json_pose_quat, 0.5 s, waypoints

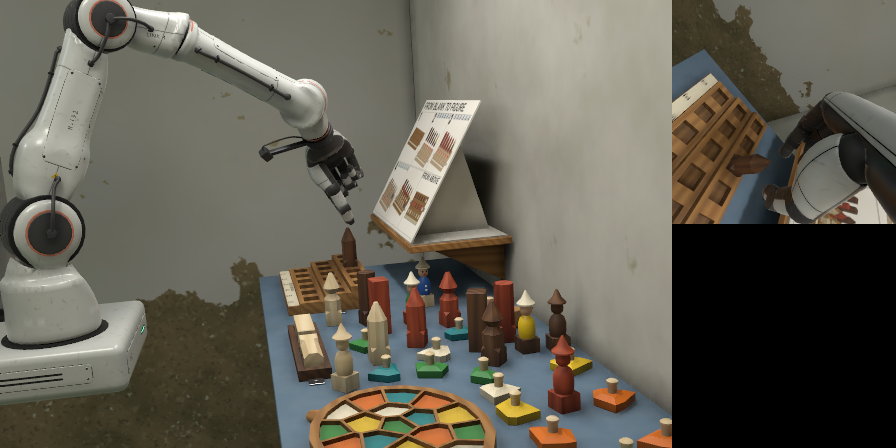R 609 360 169, 39 -1 -92, 2 100 0, 26, tips 22 33 176, 21 100 178, 9 62 104, -14 57 93, -30 55 84. Base. Camera 399 -1310 433, 11 98 -17, 99 -12 -8
{"arm": {"position": [0.609, 0.360, 0.169], "rotation": [0.199, 0.010, 0.980, -0.002], "gripper": 0.026, "thumb": [0.022, 0.033, 0.176], "index": [0.021, 0.100, 0.178], "middle": [0.009, 0.062, 0.104], "ring": [-0.014, 0.057, 0.093], "little": [-0.030, 0.055, 0.084]}, "base": [0.000, 0.000, 0.000]}

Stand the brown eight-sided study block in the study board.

{"arm": {"position": [0.606, 0.163, 0.176], "rotation": [0.060, 0.194, 0.979, -0.013], "index": [0.021, 0.100, 0.177], "middle": [0.009, 0.062, 0.105]}}
